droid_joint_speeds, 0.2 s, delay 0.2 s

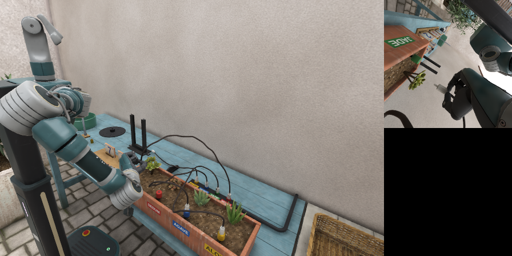R joints 67 141 -127 103 11 88 -50, 119 -447 251, 100 4 -7, -4 100 1, 0, tips 18 38 106, 19 53 108, 7 45 63, -10 42 56, -22 42 51. Torso joints 745. Base. Camera -376 -915 690, 82 42 -40, 48 -88 6

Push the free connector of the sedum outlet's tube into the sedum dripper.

[0.35, -0.33, -0.20, -0.68, 0.23, 0.14, 0.19, 1.00, 0.000, 0.000, 0.000, 0.000, 0.000, 0.000, 0.000, 0.000, 0.000, 0.000, 0.000, 0.000, 0.000, 0.000, 0.000, 0.001, 0.000, 0.000, 0.00]
